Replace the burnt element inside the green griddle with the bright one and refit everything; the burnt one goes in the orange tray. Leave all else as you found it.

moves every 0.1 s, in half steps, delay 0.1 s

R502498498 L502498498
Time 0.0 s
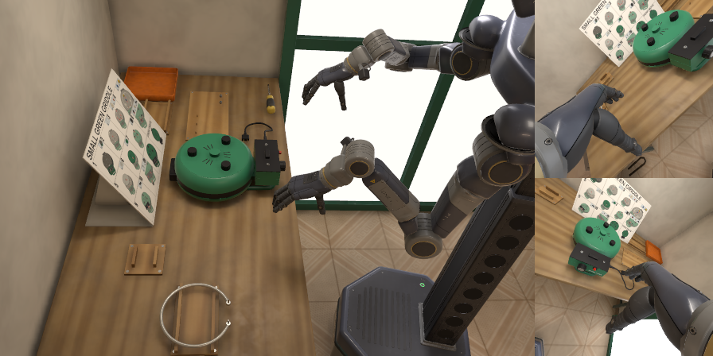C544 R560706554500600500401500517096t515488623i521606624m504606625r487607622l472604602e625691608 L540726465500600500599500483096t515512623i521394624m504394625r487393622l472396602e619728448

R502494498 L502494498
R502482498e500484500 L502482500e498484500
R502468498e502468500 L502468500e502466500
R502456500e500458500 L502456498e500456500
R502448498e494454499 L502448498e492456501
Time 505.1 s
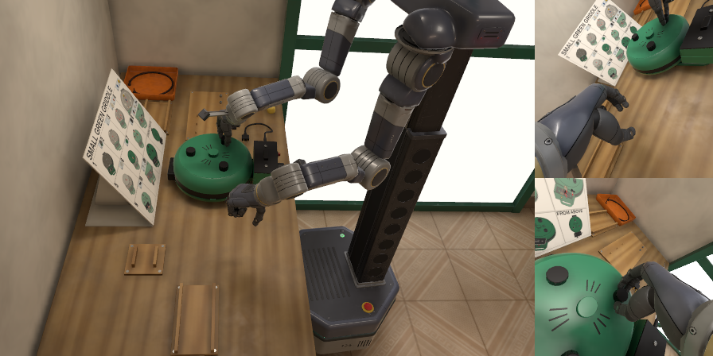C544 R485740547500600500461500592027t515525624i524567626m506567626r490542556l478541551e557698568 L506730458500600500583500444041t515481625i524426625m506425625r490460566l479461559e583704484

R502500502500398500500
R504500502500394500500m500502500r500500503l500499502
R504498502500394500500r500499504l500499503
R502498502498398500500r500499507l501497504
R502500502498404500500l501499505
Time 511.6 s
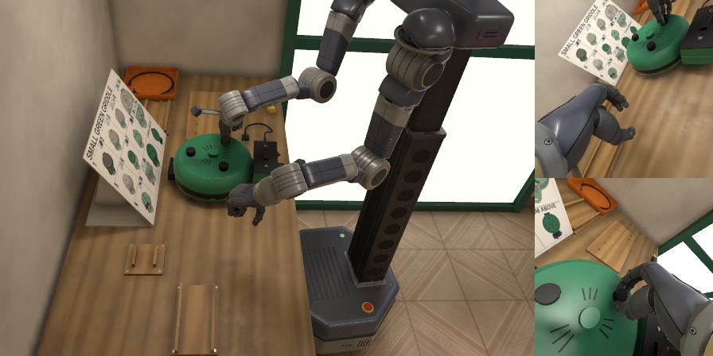C544 R486740547500600500492500600021t516528624i524564625m506563625r490543556l478542551e553695563 L506730458500600500583500445041t515481625i524426625m506425625r490460566l479461559e583704484

R502498500500494500500t500499500i500501500m500501500
R502500502498486500500t500498500i500502500m500502500
R502500502498474500500t500497500i500503500m500503500
R502500502500450500500t500496500i500503500m500503500
R500498502500426500500t500498500
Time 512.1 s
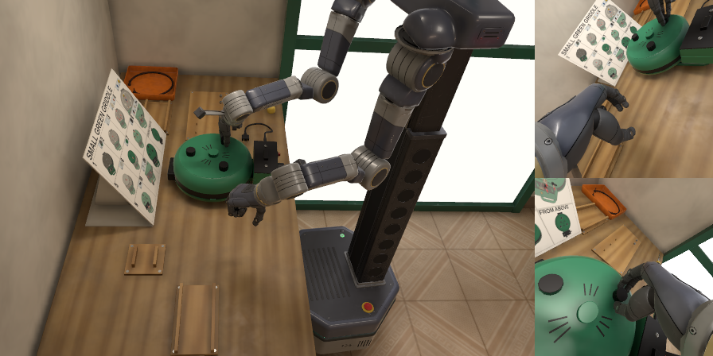C544 R486740547500600500476500597027t516525624i524567625m506567625r490543556l478542551e555696565 L506730458500600500583500445041t515481625i524426625m506425625r490460566l479461559e583704484

R502500502498408500500i500502500m500502500r500499502l500499501
R502500502498398500500m500502500r501497504l501497503
R502498502500394502500r500499503l500499503
R502498502500394502500t499500500r500499507l501499505
R502500502500398500500l501499504
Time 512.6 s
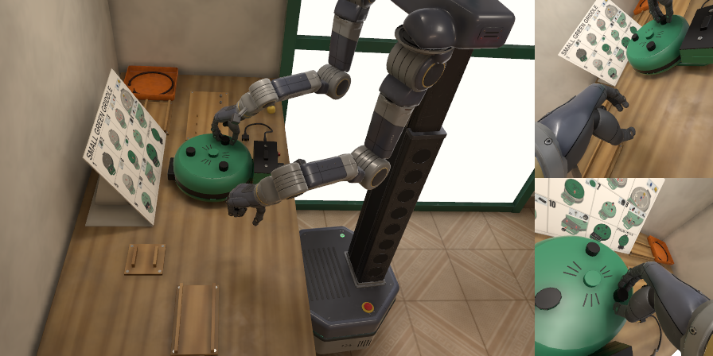C544 R486740547501600500408500539031t516524624i524569625m506570625r490541560l478540554e568705584 L506730458500600500583500444041t515481625i524426625m506425625r490460566l479461559e582704484

R500500502500404500500l501499504
R500498502498408500500r500500502
R500498502498412500500l500500502
R500498502498414502500
R500498502498412502500
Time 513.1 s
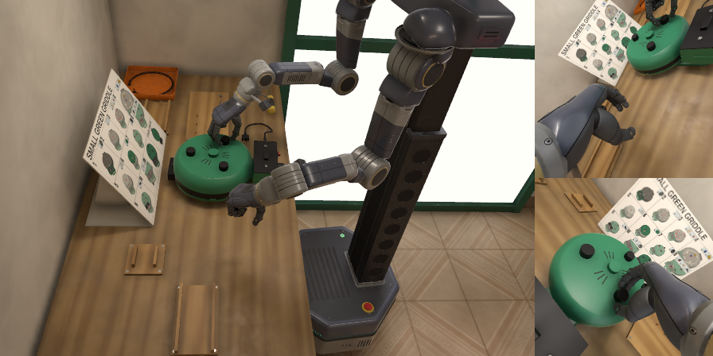C544 R486740547501600500416501445031t515524624i524570625m506570625r490541566l479539560e575706593 L506730458500600500583500444041t515481625i524426625m506425625r490460566l479461559e582704484

R500500502500410500500
R502500500500404500500
R502498500500398500500e420486463
R502498500500394500500
R502498500498392500500
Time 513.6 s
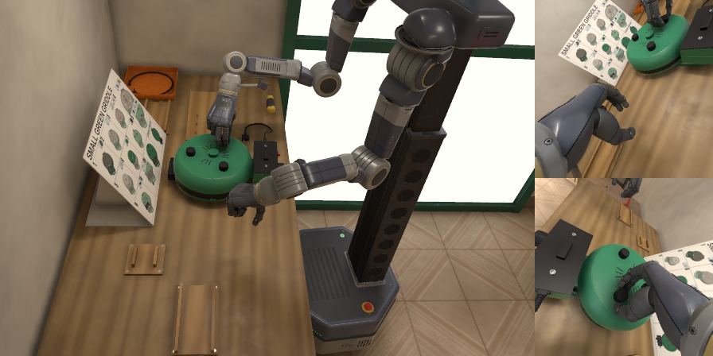C544 R486741547500600501495501400031t515524624i524570625m506570625r490541566l478539560e557703585 L506730458500600500583500445041t515481625i524426625m506425625r490460566l479461559e582704484

R502498502500392500500
R502498502500392502500
R502498502500408500500
R502498502500432500500
R502498502500460500500
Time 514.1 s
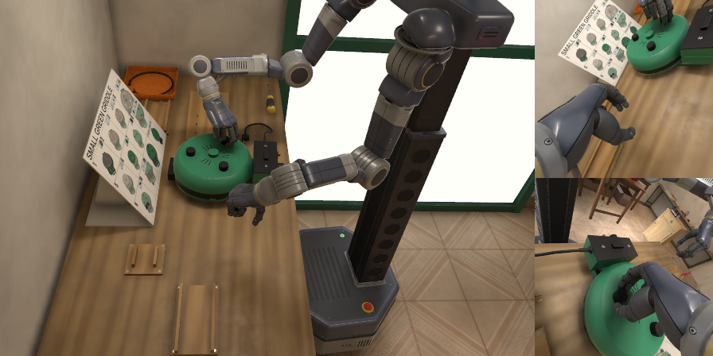C544 R485740547500600500571500430031t515524624i524570625m506570625r490541566l478539560e538694582 L506730458500600500583500445041t515481625i524426625m506425625r490460566l479461559e582704484

R504498500500484500500
hold
R502500500
Rt500501500i499498500m500498500
Rt500504500i499495500m500495500
R502498500500502500500t500504500i500495500
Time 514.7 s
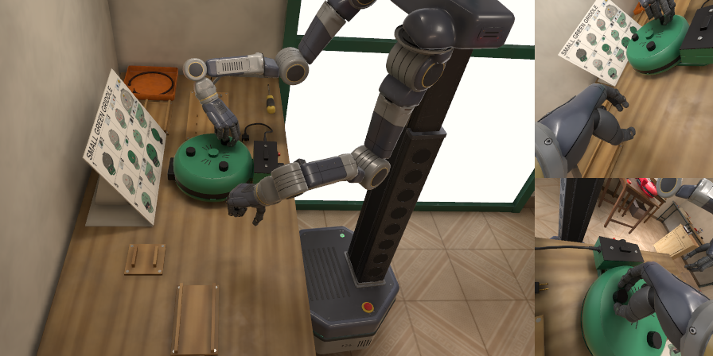C544 R486740547500600500580500439031t515524624i524569625m506569625r490541566l478539560e534691581 L506730458500600500583500444041t515481625i524426625m506425625r490460566l479461559e583704484

Rt500504500i500495500m500495500
R502500502500502500500t500499500i500495500m500495500
Ri500494500m500495500
R504500500500504500500t500503499i500498499m500499499
R502500502500506500500t501509499i499498499m500498499r500500499l500500499
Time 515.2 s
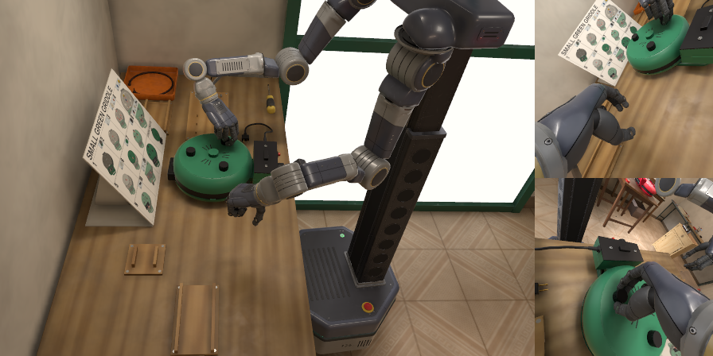C544 R486740547500600500579500438023t515525624i524563626m506563626r490541566l478539560e534691581 L506730458500600500583500444041t515481625i524426625m506425625r490460566l479461559e583704484

R500500502500508500500t501513497i499497498m500497498r500500497l501500497
R502498502500518500500t501513497i499495498m500496498
R504498500500532502500i499493498m500494498r500500497l501501497
R502498500500552502500t502509498i499495499m500495498r500500497l501500497
R502498500500570500500t502508498l500500498
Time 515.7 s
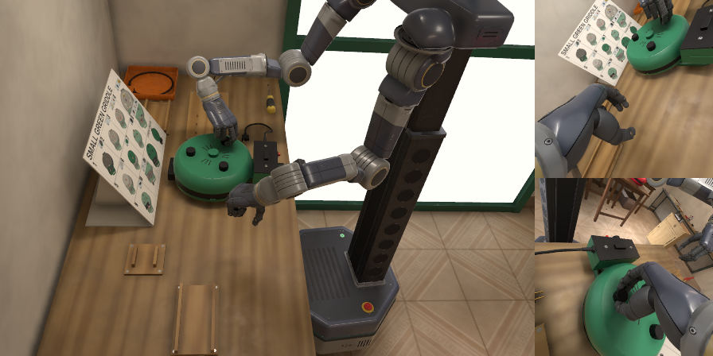C544 R486740547500600500564501423020t514527624i524562625m506563625r490540562l479540556e540695582 L505730458500600500583500444041t515481625i524426625m506425625r490460566l479461559e582704484

R502498500500586500500i499496499r500500497l500500498
R502498500500598500500l500500498
R502498500500604500500m500496499r500501497l500501498
R502500500500604500500t502510498i499495499m500495499l500501498
R502500502500602502500t502511497m500495498r500501498
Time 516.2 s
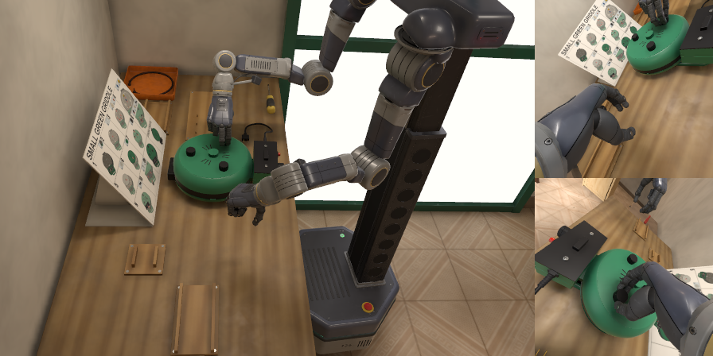C544 R485740547500600501490501400021t515527624i524562625m506563625r490541559l479540553e558703585 L506730458500600500583500445041t515481625i524426625m506425625r490460566l479461559e582704484

R502500502500598502500t502512497i499494498m500494497r500501498l500501499
R502500500500594500500l500501499
R502500500500588500500t502511498r499501499
R502498500500584500500r499501499
R504498500500586500500
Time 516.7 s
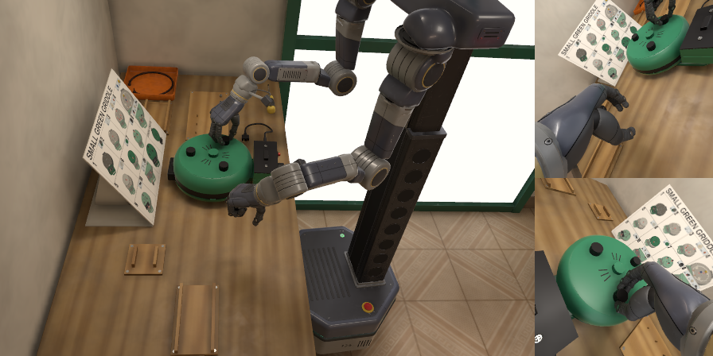C544 R485741547500600500411500454020t514528624i524562625m507563625r490542556l478542551e576706594 L506730458500600500583500445041t515481625i524426625m506425625r490460566l479461559e582704484

R504500500500588500500
R502500500502592500500
R502500500502600500500
R502500500500604500500e454488428
R502500502500606500500
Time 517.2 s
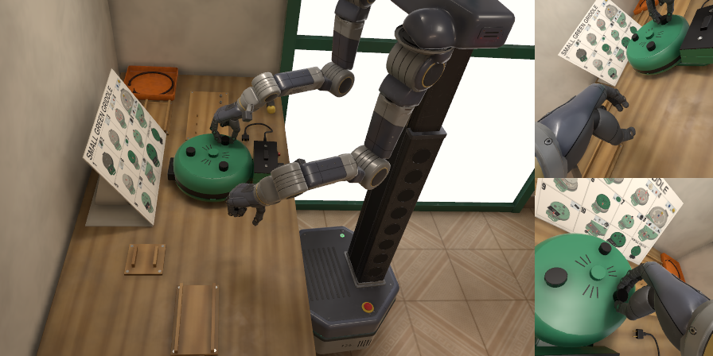C544 R485741547500600500405500531020t515528624i524563625m507564625r490543556l478542551e571705588 L506730458500600500583500444041t515481625i524426625m506425625r490460566l479461559e582704484

R502498500500606498500
R502498500500606498500
R504498500500592500500t503509498i499495499
R504498500500570500500t503510497i499494498
R504498500500542500500t503511497i499493498m499493498
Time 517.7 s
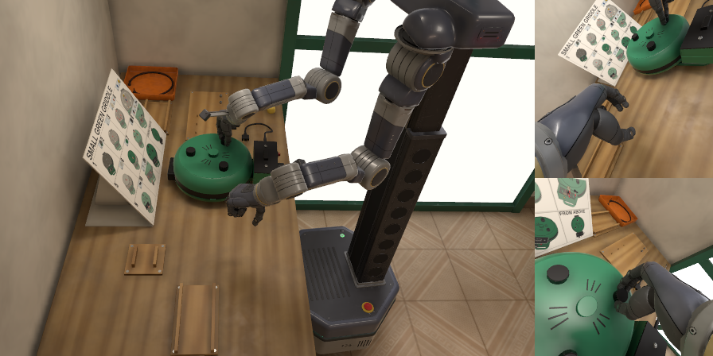C544 R485741547500600500479500598021t515528624i524563626m507564625r490543556l478542551e555696564 L505730458500600500583500444041t515481625i524426625m506425625r490460566l479461559e582704484

R502498500500516500500t502511497
R502498502t501510498
hold
Rt500508498i499494498m500495498
Rt500504499i499497499m500498499
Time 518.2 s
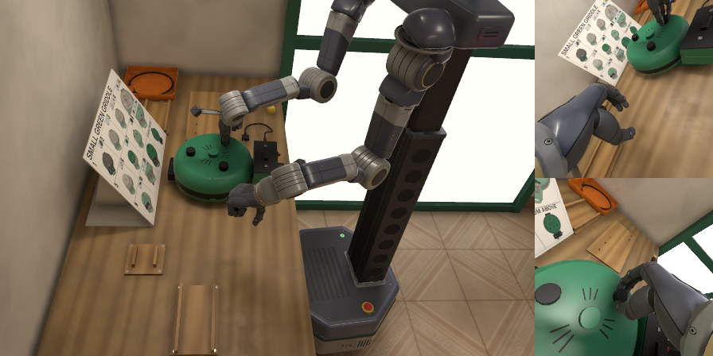C544 R485741547500600500491500600021t516528624i524563625m506563625r490543556l478542551e554695563 L506730458500600500583500445041t515481625i524426625m506425625r490460566l479461559e583704484

R502498500500498500500t500500499i500501500m500501500
R502498500500490500500t500499500i500502500m500502500
R502498500500478500500t500497500i500503500m500503500
R502500502500458500500t500496500i500503500m500503500
R502500502500434500500t500497500i500503500m500503500
R502500502498414500500t500499500i500504500m500503500r500500501l500500501
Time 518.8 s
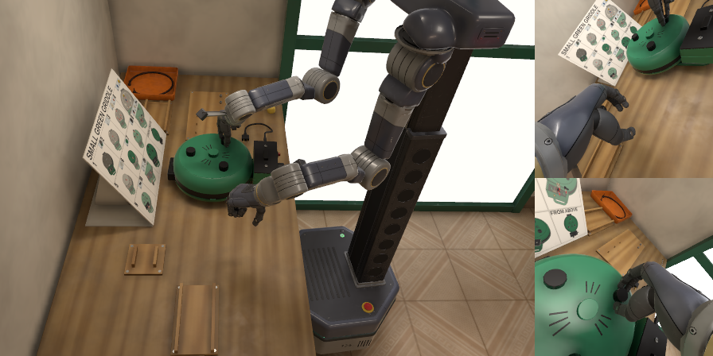C544 R485741547500600500459500591029t516524624i524568626m506568626r490543556l478542551e559699569 L506730458500600500583500445041t515481625i524426625m506425625r490460566l479461559e583704484

R502500502498402500500i500502500r500500503l500499504
R502500504500394500500t499500500r501497505l500499503
R502498502500392500500r500498506l501498505
R502498500500396502500r500499503l500500503
R502500502500402502500r500500502l500500503
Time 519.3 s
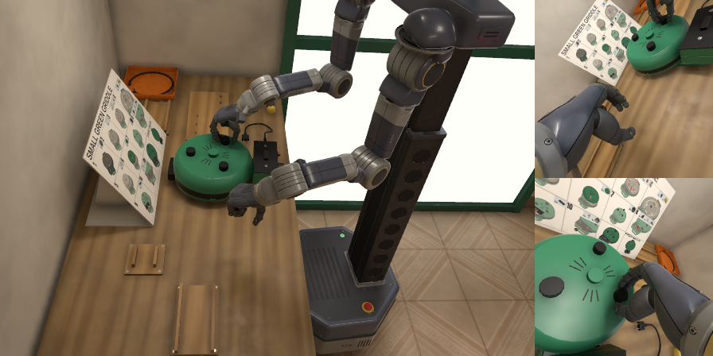C544 R486740547501600500403501525032t515523624i524570626m506570626r490540562l478540556e570705587 L506730458500600500583500444041t515481625i524426625m506425625r490460566l479461559e582704484

R502500502500408500500r500500502
R500500502498412500500
R500500504498414500500r500500502l501500501
R500498502500414500500r500500502
R502498502500412500500r500500502
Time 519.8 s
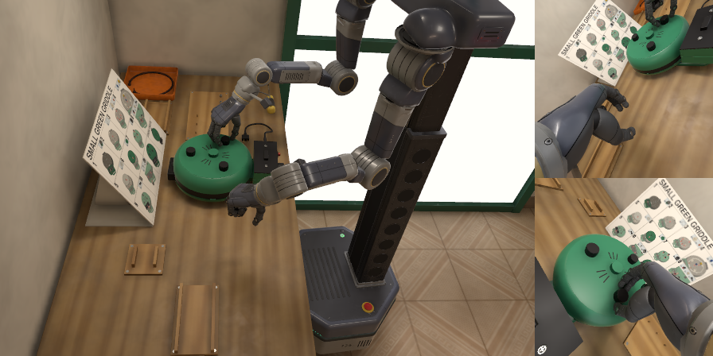C544 R485741547501600501423501436032t515523624i524570626m506570626r490540565l478540558e574706592 L506730458500600500583500445041t515481625i524426625m506425625r490460566l479461559e582704484

R502500502498406500500l500499501
R502500500498398500500
R502498500500392502500e410480463
R502498500500392502500
R502498500500392500500
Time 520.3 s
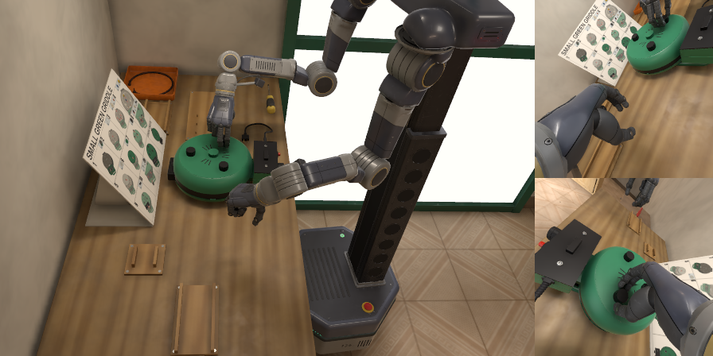C544 R486741547500600500499500400032t515523624i524570626m506570626r490540566l478539559e559703585 L506730458500600500583500445041t515481625i524426625m506425625r490460566l479461559e582704484

R502498502500392500500l501500500
R502498502500404500500
R502498502500424500500
R502498502500450500500
R502498502500478500500
